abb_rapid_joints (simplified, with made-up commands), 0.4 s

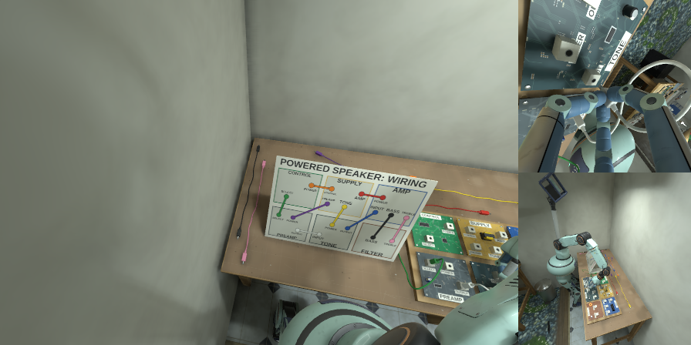R joints 47 57 81 -25 71 150, 229 -428 82, -64 3 -77, -76 4 64, 5, tips 0 -7 144, 12 5 145, -11 4 145. Torso joints 316. Base. Camera 37 224 754, 53 11 -84, 20 -98 0
MoveAbsJ [47.0,56.9,80.8,-25.3,71.2,150.2], v10, fine, tool0;
g_MoveTo 4.7;
Set_thumb [0.0,-6.5,143.7];
Set_index [11.9,4.8,145.0];
Set_middle [-11.0,4.2,145.2];
Set_torso [315.9];
Set_base [0.0,0.0,0.0];

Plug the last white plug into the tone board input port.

MoveAbsJ [47.4,56.1,82.3,-24.5,68.9,145.0], v20, fine, tool0;
g_MoveTo 3.8;
Set_thumb [0.0,-6.7,143.8];
Set_index [-11.1,1.0,131.3];
Set_middle [12.0,1.2,132.2];
